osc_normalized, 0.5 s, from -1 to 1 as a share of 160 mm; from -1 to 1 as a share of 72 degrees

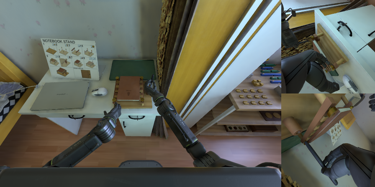R 589 -67 932, 98 -17 11, 18 98 -12, 5, tips 13 29 104, 20 48 106, 6 45 106, -9 36 47, -19 35 43. L 423 173 871, 65 59 -48, -54 80 26, 52, tips 13 -7 105, 17 -72 105, 3 -72 105, -11 -72 102, -23 -74 92. Base. Head 0 54. Camera 125 0 1454, 58 0 -81, 0 -100 0

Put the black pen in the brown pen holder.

[0.052, 0.039, -0.126, -0.008, -0.007, 0.001, 1.00, 0.000, 0.000, 0.000, 0.000, 0.000, 0.000, 0.000, 0.000, 0.000, 0.000, 0.000, 0.000, 0.000, 0.000, 0.000, 0.009, 0.048, 0.058, -0.429, -0.019, 0.262, -0.29, 0.000, 0.000, 0.000, 0.000, 0.000, 0.000, 0.000, 0.000, 0.000, 0.000, 0.000, 0.000, 0.000, 0.000, 0.000, 0.000, 0.000, 0.000, 0.000, 0.000]
